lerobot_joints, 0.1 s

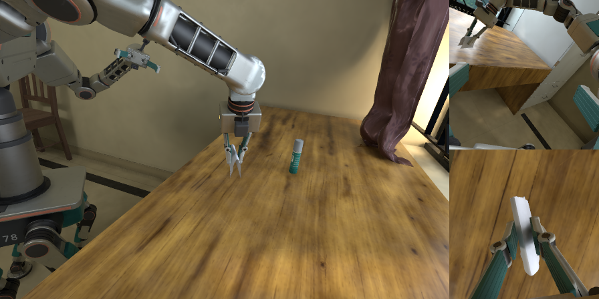R joints -60 135 40 67 -57 64 -92, 701 -426 44, 15 32 -94, 95 -30 5, 20. L joints 37 30 -13 113 -91 87 -53, 502 92 254, -5 -100 -7, -94 3 35, 144. Torso joints 202. Camera 398 -994 353, 39 83 -41, 91 -40 6
{"right_j1.pos": -60.4, "right_j2.pos": 135.1, "right_j3.pos": 40.1, "right_j4.pos": 66.7, "right_j5.pos": -56.9, "right_j6.pos": 63.7, "right_j7.pos": -92.0, "right_grip.pos": 14, "left_j1.pos": 37.3, "left_j2.pos": 30.4, "left_j3.pos": -13.0, "left_j4.pos": 112.6, "left_j5.pos": -91.3, "left_j6.pos": 86.7, "left_j7.pos": -53.2, "left_grip.pos": 100, "t1.pos": 201.6}

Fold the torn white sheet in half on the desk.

{"right_j1.pos": -56.7, "right_j2.pos": 129.5, "right_j3.pos": 39.4, "right_j4.pos": 77.3, "right_j5.pos": -60.6, "right_j6.pos": 51.5, "right_j7.pos": -89.5, "right_grip.pos": 7, "left_j1.pos": 37.3, "left_j2.pos": 30.4, "left_j3.pos": -13.0, "left_j4.pos": 112.6, "left_j5.pos": -91.3, "left_j6.pos": 86.7, "left_j7.pos": -53.2, "left_grip.pos": 100, "t1.pos": 201.6}
